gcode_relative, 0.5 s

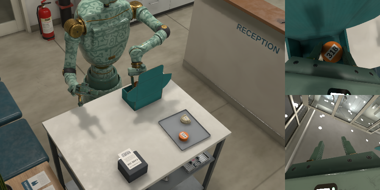R 576 -388 242, 85 11 52, 22 82 -52, 54. L 581 -64 132, 49 -19 -85, -36 -93 1, 56. Base. Camera 1746 -956 1466, -56 45 -69, 58 81 5

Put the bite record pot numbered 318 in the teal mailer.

T1 G91 G1 X-0.4 Y0.2 Z0.2
T2 G91 G1 X7.0 Y-3.3 Z-17.7 A0.0 B0.0 C-0.5 S45.8
